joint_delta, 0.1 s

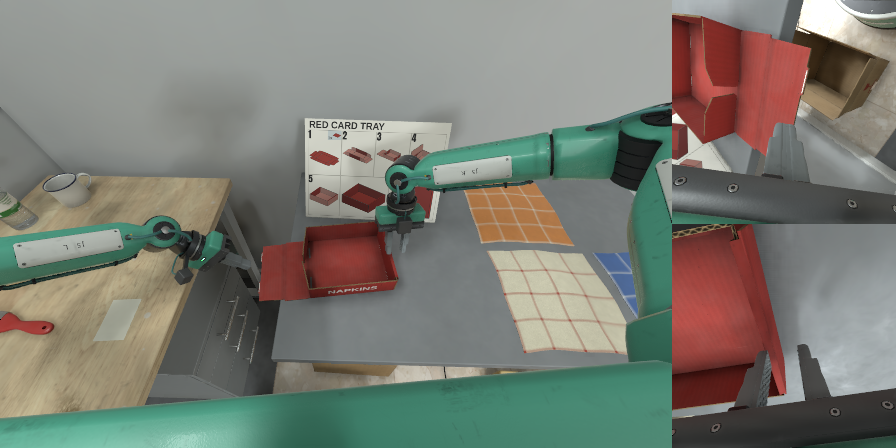R joints 94 37 -119 99 -76 72 -126, 516 -192 942, -29 -1 -96, 4 -100 -1, 28. L joints 79 60 -112 106 -58 34 -160, 511 206 917, 3 -69 -73, -2 73 -69, 0. Torso joints 738. Base. Head -4 50. Camera 131 -4 1524, 63 -5 -77, -8 -100 0

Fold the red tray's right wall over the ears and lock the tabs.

R471479497452556540460501 L503499501499501503502500 T497 B500500500
